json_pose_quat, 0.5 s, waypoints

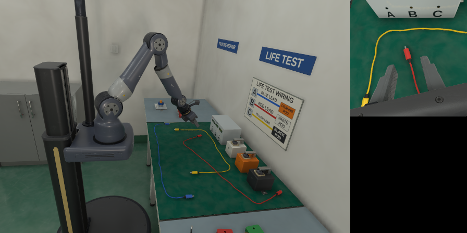R 558 176 113, 59 22 -78, 35 -94 0, 40. Base. Camera 184 -938 665, 19 89 -40, 98 -17 8
{"arm": {"position": [0.558, 0.176, 0.113], "rotation": [0.059, -0.927, -0.168, -0.330], "gripper": 0.040}, "base": [0.000, 0.000, 0.000]}

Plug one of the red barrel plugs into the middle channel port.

{"arm": {"position": [0.560, 0.175, 0.105], "rotation": [0.060, -0.927, -0.166, -0.330]}}
